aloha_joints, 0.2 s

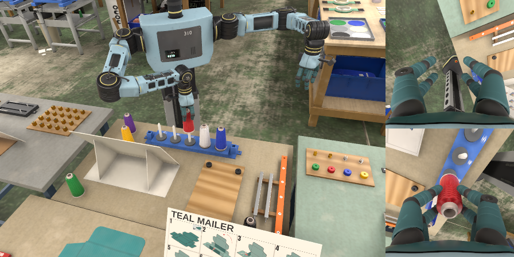R joints 76 24 -99 128 71 -86 -72, 268 -21 196, -1 0 -100, -100 4 1, 23, tips 19 -20 130, 19 20 130, -19 18 130, -19 -18 130. L joints 80 90 -70 102 -88 100 -39, 399 475 353, 0 0 -100, 62 -78 0, 48, tips 19 32 131, 19 -32 131, -19 -32 131, -19 32 131. Torso joints 827. Base. Camera 1283 -170 968, -76 13 -64, 22 97 -7
[1.395, 1.570, -1.213, 1.785, -1.534, 1.748, -0.684, 0.43, 0.019, 0.032, 0.131, 0.019, -0.032, 0.131, -0.019, -0.032, 0.131, -0.019, 0.032, 0.131, 1.320, 0.418, -1.732, 2.229, 1.232, -1.505, -1.263, 0.21, 0.019, -0.020, 0.130, 0.019, 0.020, 0.130, -0.019, 0.018, 0.130, -0.019, -0.018, 0.130, 0.827, 0.000, 0.000, 0.000]

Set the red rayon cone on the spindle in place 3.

[1.395, 1.570, -1.213, 1.785, -1.534, 1.748, -0.684, 0.43, 0.018, 0.033, 0.131, 0.019, -0.032, 0.131, -0.019, -0.032, 0.131, -0.019, 0.032, 0.131, 1.262, 0.410, -1.806, 2.176, 1.134, -1.446, -1.277, 0.08, 0.019, -0.002, 0.123, 0.021, -0.008, 0.116, -0.017, -0.007, 0.118, -0.017, 0.008, 0.118, 0.827, 0.000, 0.000, 0.000]
